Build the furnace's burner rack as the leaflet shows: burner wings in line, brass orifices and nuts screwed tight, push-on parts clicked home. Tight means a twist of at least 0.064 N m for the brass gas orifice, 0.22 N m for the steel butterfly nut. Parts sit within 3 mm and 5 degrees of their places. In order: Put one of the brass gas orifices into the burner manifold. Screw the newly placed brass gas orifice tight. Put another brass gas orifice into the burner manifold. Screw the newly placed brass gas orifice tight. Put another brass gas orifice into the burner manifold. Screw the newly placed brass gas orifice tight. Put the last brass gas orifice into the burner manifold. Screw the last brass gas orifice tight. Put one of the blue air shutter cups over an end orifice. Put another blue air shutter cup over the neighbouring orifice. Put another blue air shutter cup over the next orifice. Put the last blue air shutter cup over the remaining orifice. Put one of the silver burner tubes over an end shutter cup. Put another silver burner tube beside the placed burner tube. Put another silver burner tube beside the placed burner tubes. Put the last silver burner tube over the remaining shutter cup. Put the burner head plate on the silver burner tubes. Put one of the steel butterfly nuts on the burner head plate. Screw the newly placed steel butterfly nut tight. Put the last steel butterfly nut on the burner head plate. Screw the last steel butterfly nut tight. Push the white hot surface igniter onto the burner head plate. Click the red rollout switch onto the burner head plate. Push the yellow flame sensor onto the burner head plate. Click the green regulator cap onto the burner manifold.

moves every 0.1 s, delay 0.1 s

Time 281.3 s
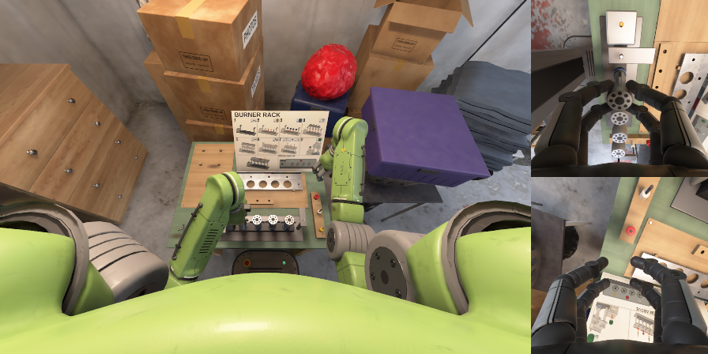C562 R562663345500600500406500465031t518477647i518523646m482523646r482477647e552616270 L477658296501600500502500600015t518516645i518485645m482485646r482516646e440620233 E500562

L500505499i502516494m502517493r502483493
L500505499i502516494m502517493r502483493
L500505499i502516493m502517493r502483493
L500505499i502516493m502517493r502483493
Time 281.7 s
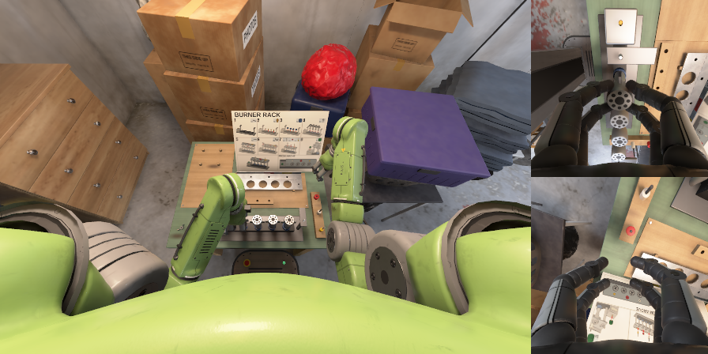C562 R562663345500600500406500465031t518477647i518523646m482523646r482477647e552616270 L477661296501600500502500600016t518516645i518485645m482485646r482516646e440621233 E500562

L500504499i502516493m502517493r502483493
L500505499i502516493m502517493r502483493
L500505499i502516493m502517493r502483493
L500505499i502516493m502517493r502483493
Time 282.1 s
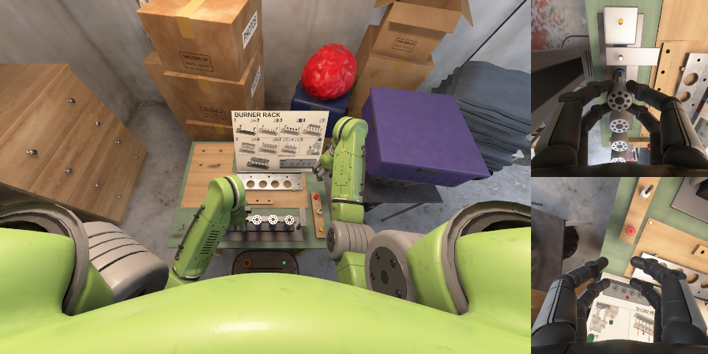C562 R562663345500600500406500465031t518477647i518523646m482523646r482477647e552616270 L477663296501600500502500600015t518516645i518485645m482485646r482516646e440623233 E500562

L500504499i502516493m502517493r502483493
L500502499i502516493m502517493r502483493
L500501499i502516493m502517493r502483493
L500501499i502516493m502517493r502483493
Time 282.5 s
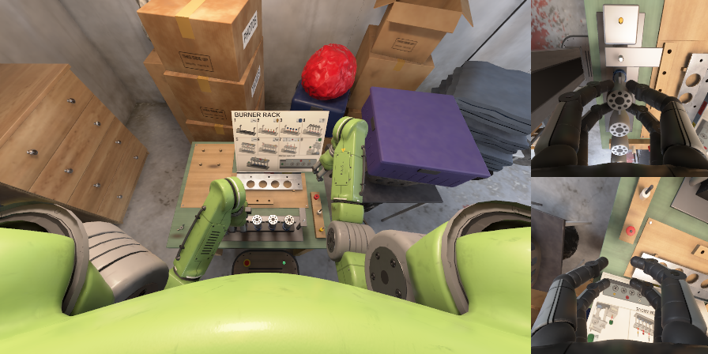C562 R562663345500600500406500465031t518477647i518523646m482523646r482477647e552616270 L477665296501600500502500600015t518516645i518485645m482485646r482516646e440624232 E500562

L500501499i502516493m502517493r502483493
Li502516493m502517493r502483493
Li502516493m502517493r502483493
Li502516494m502517493r502483493
Li502516494m502517493r502483493
R497501499500499500500t500494500i500505500m500505500r500494500 Lt500494498i501508497m501509497r501491497
R491503500500495500500t500489500i500511500m500511500r500489500 Lt500501500i500501500m500501500r500499500
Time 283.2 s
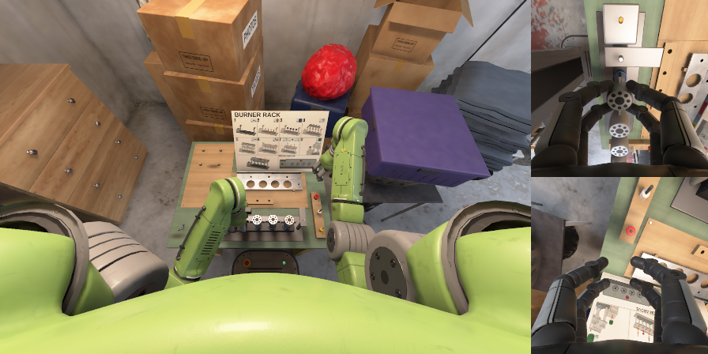C562 R562663345500600500406500465033t518476647i518524646m482524646r482476647e552616270 L477665296501600500502500600016t519516645i518484646m482485646r482516646e440624232 E500562

R482506502500489500500t500484500i500515500m500516500r500484500 Li500499500m500499500r500501500
R473509503500483500500t500483500i500517500m500518500r500482500 Lt500501500i500499500m500499500r500501500
R465513504500479500500t500483500i500518500m500518500r500482500 L500495499t500502500i500498500m500498500r500502500
R460515505500477500500t500483499i500519500m500518500r500482499 L500486499t500503500i500498500m500497500r500502500
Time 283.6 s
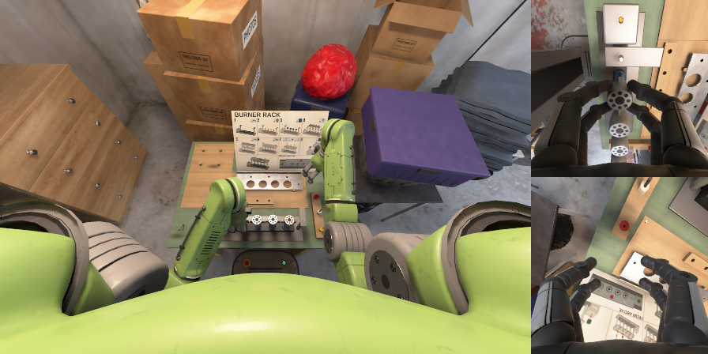C562 R550667346500600500417500444073t518455647i518543647m482544647r482456647e549618271 L477664296501600500502500600021t519518646i518482646m482482646r482518646e440624233 E500562

R459515504500475500500t500486500i500516500m500515500r500485500 L497475505t500506500i500494500m500493500r500506500
R458514505501475501500 L492465513500498500500t500506500i500494500m500493500r500506500
R459515505501475501500r500495500 L487467525500496500500t500504500m500495500
R458515505501475501500t500499500i500501500 L482478537500494500500m500498500e520487526
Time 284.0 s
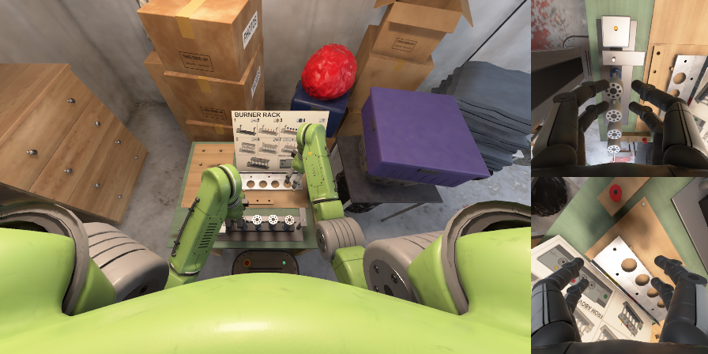C562 R532674349501600500444500417102t518441647i518559647m482558647r482442647e545620274 L474651303501600500499500600033t519525646i518476646m482475646r482524646e444615237 E500562

R458516505500475501500 L478489545500494500500e519497535
R459516505500475501500 L477496549500494501500t500500501e515500539
R461514505501476501500e487499511 L477500549501494501500e510501541
R467511504501480501500e488497510 L477503548501494501500e506502540
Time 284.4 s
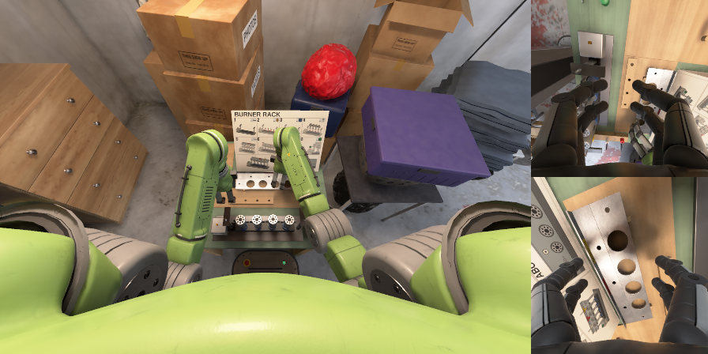C562 R514681351501600499479499402102t518441647i518559647m482558647r482441647e539619279 L464648323501600499490501599034t519525647i518475646m482475646r482525646e451613253 E500562

R475508503501485501500 L474504545501493501500e502501539
R483506501501489501500 L471504542502493500500
R490503500501493501500 L466505538502493500500
R494501500500496500500 L461505532502492501500
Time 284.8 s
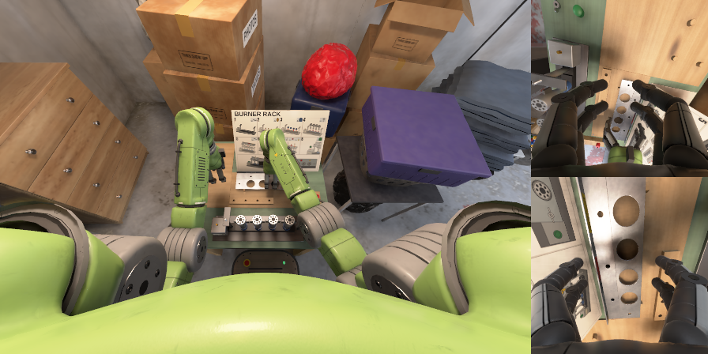C562 R506683352500600500497500400102t518441647i518559647m482558647r482441647e536619281 L451650342501600499480502598034t519525647i518475646m482475646r482525646e451613270 E500562

R496501500500498500500 L455506523502491501500
Re499501501 L451507512501492501500e487498512
L449507500501492501500e487497504
L449506491502491501500e487502498
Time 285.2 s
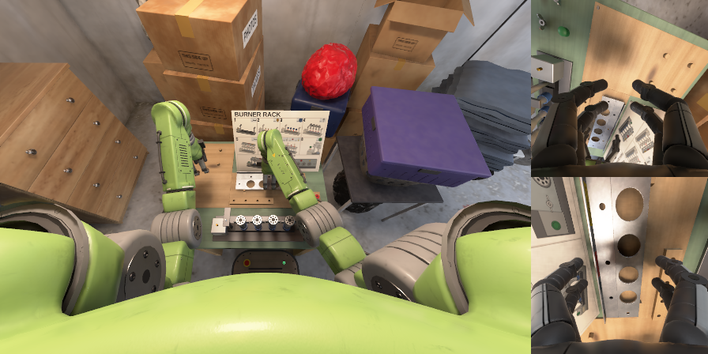C562 R505684352500600500498500400102t518441647i518559647m482558647r482441647e536620281 L430654348501600499467501595034t519525647i518475646m482475646r482525646e445613276 E500562

L450507483501492501500e488505494
L452506478501493501500e489504492
L454505475500493501500
L456505472500493501500
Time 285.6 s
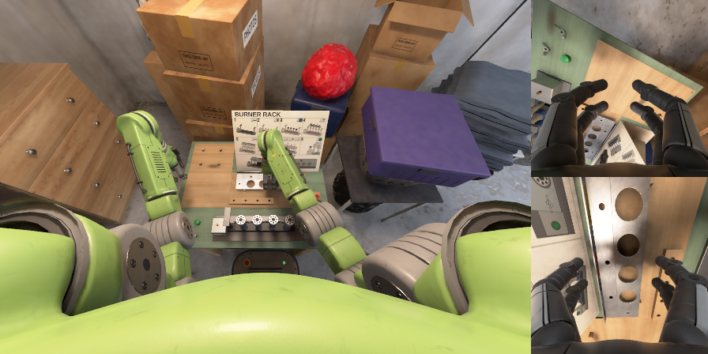C562 R505684353500600500498500400102t518441647i518559647m482558647r482441647e536620282 L408656340501600500457500590034t519525647i518475646m482475646r482525646e440614273 E500562

L462504474500495501500
L471503479500496501500
L482502486
L491501493500499501500
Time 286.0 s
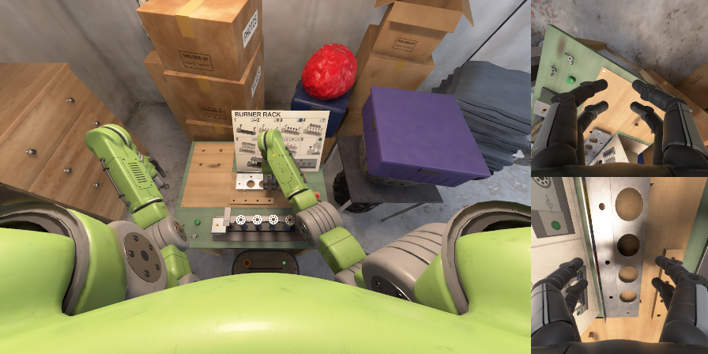C562 R505684353500600500498500400102t518441647i518559647m482558647r482441647e536620282 L395658331501600501451500587034t519525647i518475646m482475646r482525646e438614270 E500562

L496500497500499501500
hold
hold
hold
L501499499
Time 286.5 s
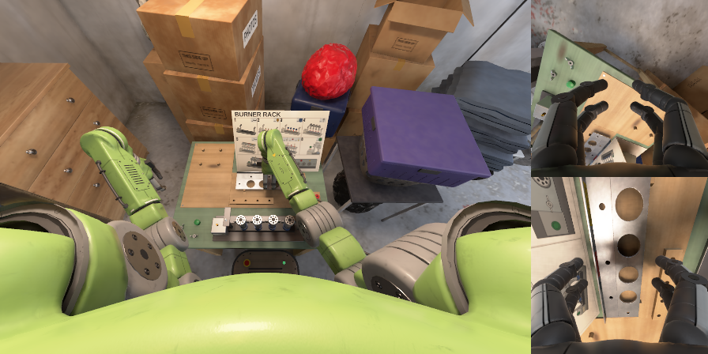C562 R505684353500600500498500400102t518441647i518559647m482558647r482441647e536620282 L393658331500600501450500587034t519525647i518475646m482475646r482525646e437615270 E500562

hold
L502498499
hold
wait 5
R502508498
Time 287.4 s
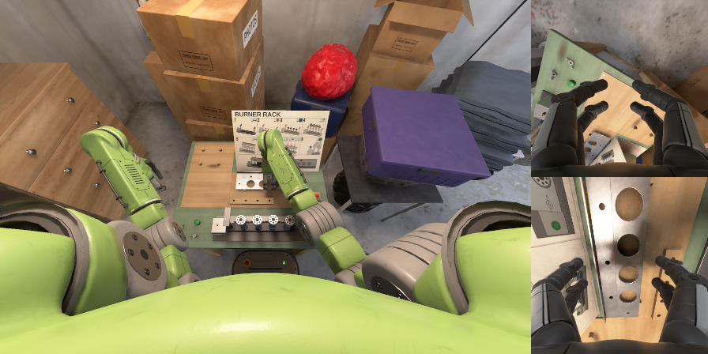C562 R505684353500600500498500400102t518441647i518559647m482558647r482441647e536620282 L394658331500600501450500587034t519525647i518475646m482475646r482525646e437615270 E500562

R502517498
R501520499
R501518500
R501513499
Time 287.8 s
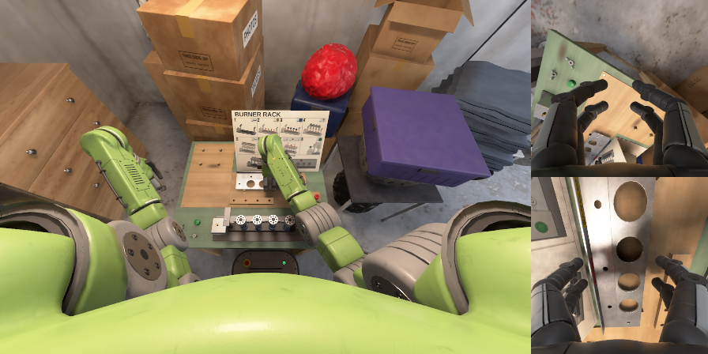C562 R505692352500600499498499400102t518441647i518559647m482558647r482441647e536622282 L394658331500600501450500587034t519525647i518475646m482475646r482525646e437615270 E500562

R501507499501499500500
R501503499 L501499499
hold
hold
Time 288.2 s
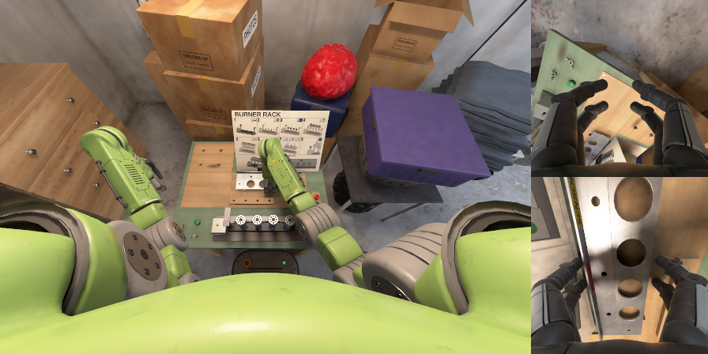C562 R505694352500600500499500400102t518441647i518559647m482558647r482441647e536623282 L394658331500600501450500587034t519525647i518475646m482475646r482525646e437615270 E500562

hold
Rt500506500i500495500m500495500r500504500
Rt500512500i500489500m500489500r500510500
Rt500512500i500489500m500488500r500511500
Ri500496500m500495500r500509500
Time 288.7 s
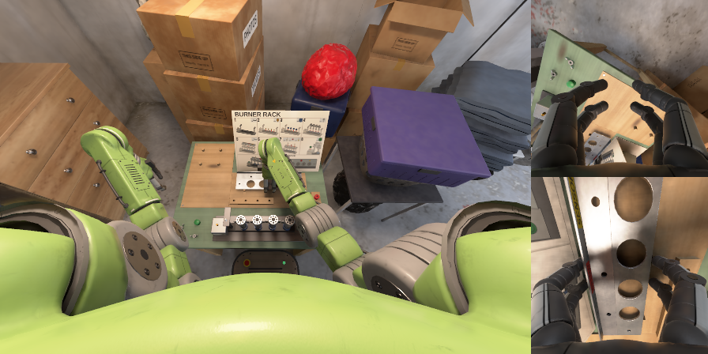C562 R505694352500600500499500400086t518450647i518551647m482551647r482449647e536623282 L394658331500600501450500587034t519525647i518475646m482475646r482525646e437615270 E500562

Rt500494500i500499500m500499500r500499500
Rt500503500i500486500m500486500r500512500
Rt500514500i500472498m500471498r500526498
Rt500523498i500462494m500462494r500538494
Ri500465494m500464494
Rm500465494r500538494
R500494499
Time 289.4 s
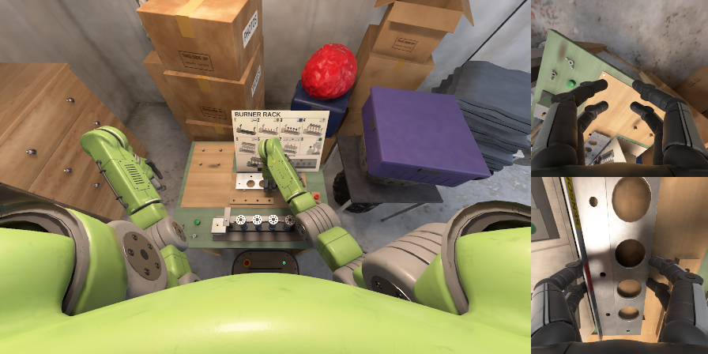C562 R505694352500600500499500400083t518449647i518548647m482548647r482449647e536623282 L394658331500600501450500587034t519525647i518475646m482475646r482525646e437615270 E500562

R500487499t500521499i500466495m500466495r500536495
R501476495t500520499i500468495m500468495r500535495
R502464488t500519499i500469496m500469496r500533496
R502458479t500518499i500471496m500470496r500532496
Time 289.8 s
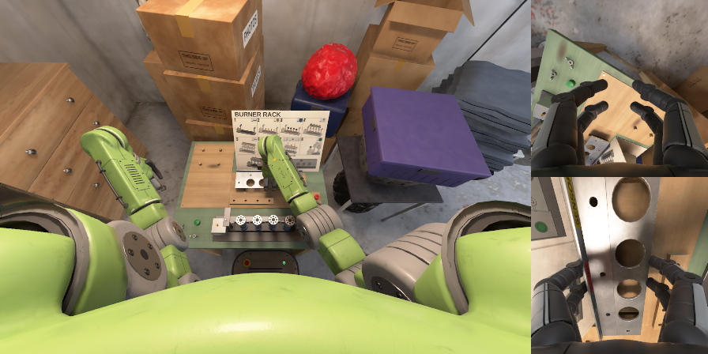C562 R506685350500600500499500400083t518449647i518548647m482548647r482449647e537621278 L394658330500600500450500587034t519525647i518475646m482475646r482525646e437614269 E500562

R503460470m500471496
R504464464t500517500i500472497r500531497
R504466461499500500500
R504469460
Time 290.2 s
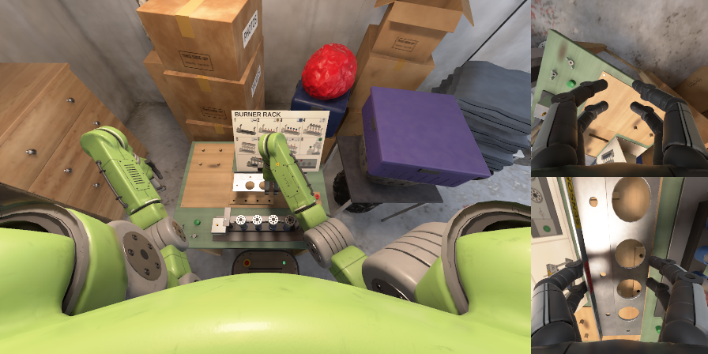C562 R507669336500600501499501400083t518449647i518548647m482548647r482449647e542618267 L394658331500600500450500587034t519525647i518475646m482475646r482525646e437614270 E500562

R504471459
R504473459e512497474
R504476461e511501478
R503481468r500532496e509501483 Le500500500
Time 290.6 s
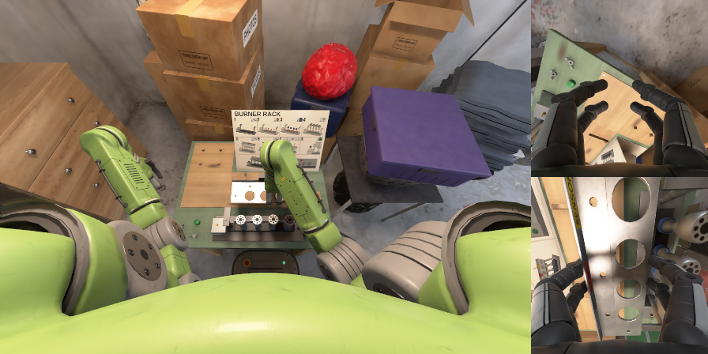C562 R508657319500600501499501400083t518449647i518548647m482548647r482449647e547615254 L394657331500600500450500587034t519525647i518475646m482475646r482525646e437614270 E500562

R502485477
R501491486
R501494492
R501496495
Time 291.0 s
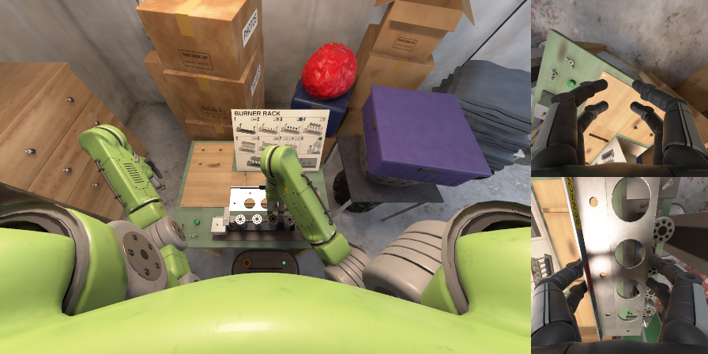C562 R509653312500600500499500400083t518449647i518548647m482548647r482449647e550614251 L394657331500600500450500587034t519525647i518475646m482475646r482525646e437614270 E500562

hold
hold
hold
hold
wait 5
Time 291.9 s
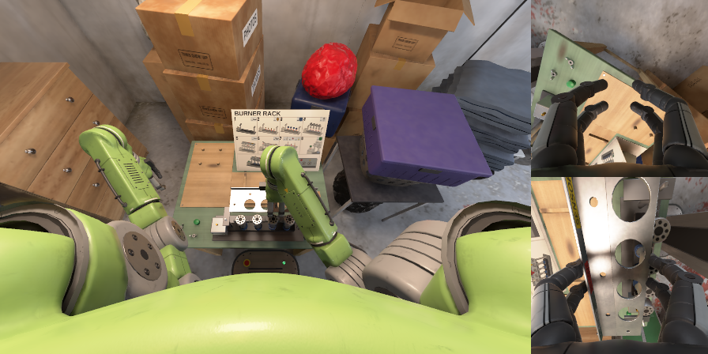C562 R509653311500600500499500400083t518449647i518548647m482548647r482449647e550614250 L394657331500600501450500587034t519525647i518475646m482475646r482525646e437614270 E500562

hold
R496500493
R491502486
R487504479
R484505476
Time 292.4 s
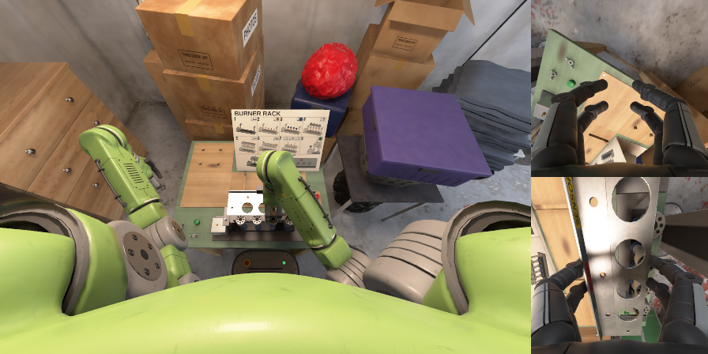C562 R505654306500600500499500400083t518449647i518548647m482548647r482449647e551615249 L394657331500600500450500587034t519525647i518475646m482475646r482525646e437614270 E500562

R486506480
R491506486
R495505492
R498503496
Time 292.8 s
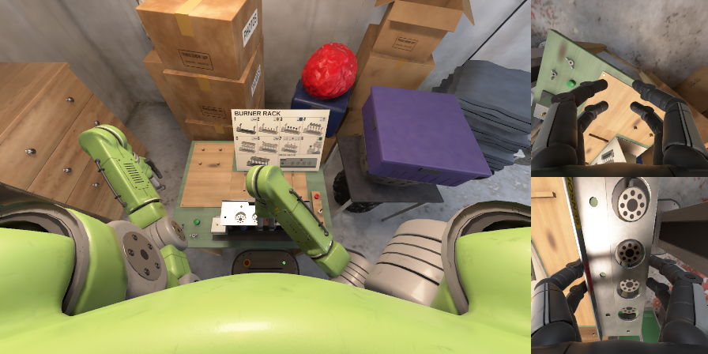C562 R500657300500600500499500400083t518449647i518548647m482548647r482449647e552618248 L394657331500600501450500587034t519525647i518475646m482475646r482525646e437614270 E500562

hold
R501499499
hold
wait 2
R501499499500501500500
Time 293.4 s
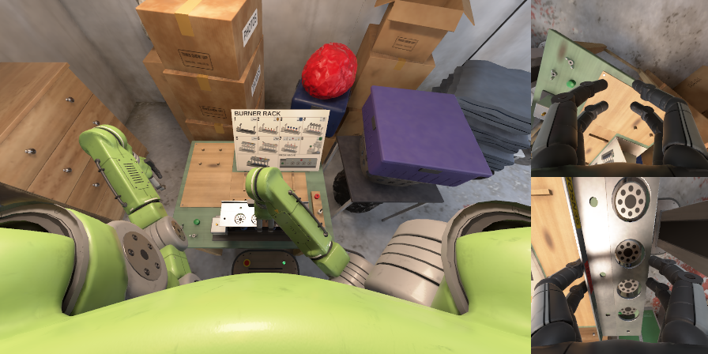C562 R500658300500600500499500400083t518449647i518548647m482548647r482449647e552619248 L394657331500600501450500587034t519525647i518475646m482475646r482525646e437614270 E500562

R501499500
R501501500
R501503499
R501504498
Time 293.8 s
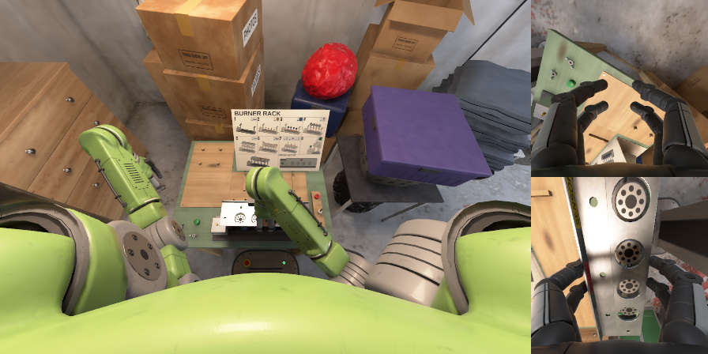C562 R500659300500600500498500400083t518449647i518548647m482548647r482449647e552619248 L394657331500600500450500587034t519525647i518475646m482475646r482525646e437614270 E500562

R501503499
R501504499
R501504499
R500504499
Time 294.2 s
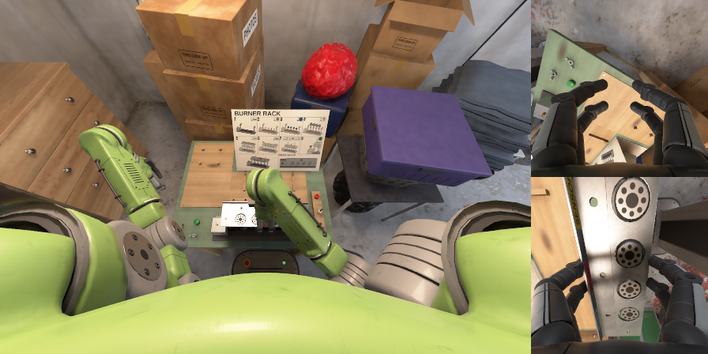C562 R500661300500600500498500400083t518449647i518548647m482548647r482449647e552621248 L394657331500600501450500587034t519525647i518475646m482475646r482525646e437614270 E500562

R500504499
R501502499
R501501498
R501501498
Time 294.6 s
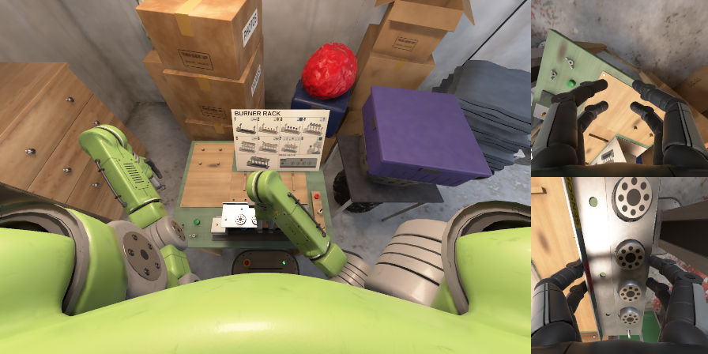C562 R500663300500600500498500400083t518449647i518548647m482548647r482449647e552622248 L394657331500600501450500587034t519525647i518475646m482475646r482525646e437614270 E500562

R501498499
R501498499
hold
hold
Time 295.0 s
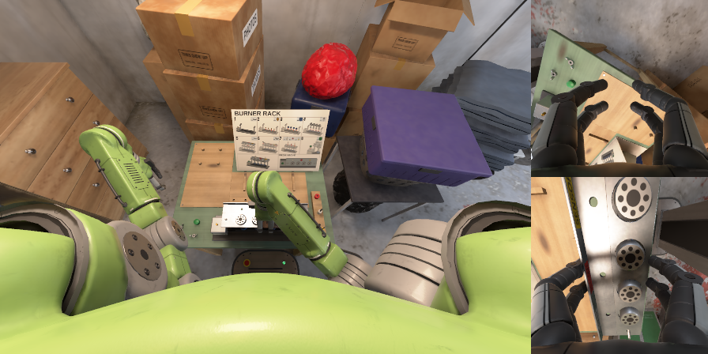C562 R500663300500600500498500400083t518449647i518548647m482548647r482449647e552622248 L394657331500600501450500587034t519525647i518475646m482475646r482525646e437614270 E500562

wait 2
R500500499t500515500i500474497m500474497r500529497
Rt500507500i500488500m500488500r500513500
R501499498t500499500i500500501m500500501r500499500
Rt500499500i500501500m500501500
Rt500499500i500502500m500501500r500499500
Rt500498500i500502500m500502500r500499500
Rt500496500i500503500m500503500r500497500
Rt500495500i500506500m500506500r500494500
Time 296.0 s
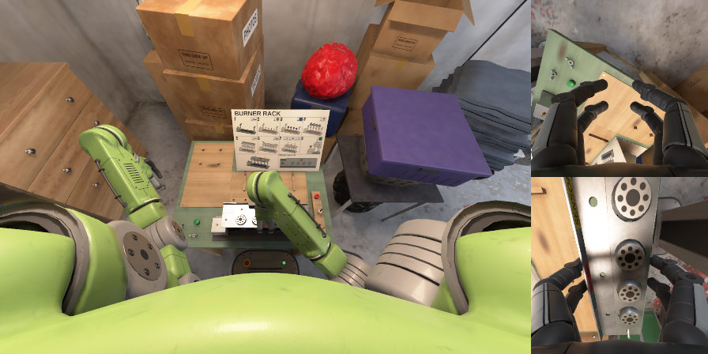C562 R500663300500600500498500400090t518446647i518551647m482551647r482446647e553622248 L394657331500600501450500587034t519525647i518475646m482475646r482525646e437614270 E500562

Rt500498500r500496500
Rr500499500
hold
R501496499
